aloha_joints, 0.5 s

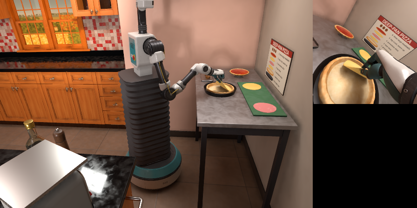R joints 3 15 121 6 -62 12, 506 -291 88, 41 -1 -91, 91 -6 41, 0, tips 15 41 125, 17 54 126, 7 45 63, -10 43 56, -22 41 51. Torso joints 400. Base. Camera -556 -1580 740, 33 83 -46, 92 -39 -5
[0.060, 0.268, 2.111, 0.109, -1.087, 0.215, 0.00, 0.015, 0.041, 0.125, 0.017, 0.054, 0.126, 0.007, 0.045, 0.063, -0.010, 0.043, 0.056, -0.022, 0.041, 0.051, 0.400, 0.000, 0.000, 0.000]

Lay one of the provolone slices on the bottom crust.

[0.031, 0.268, 2.120, 0.148, -1.281, 0.203, 0.00, 0.018, 0.065, 0.114, 0.021, 0.029, 0.115, 0.007, 0.045, 0.063, -0.010, 0.043, 0.056, -0.021, 0.041, 0.051, 0.400, 0.000, 0.000, 0.000]
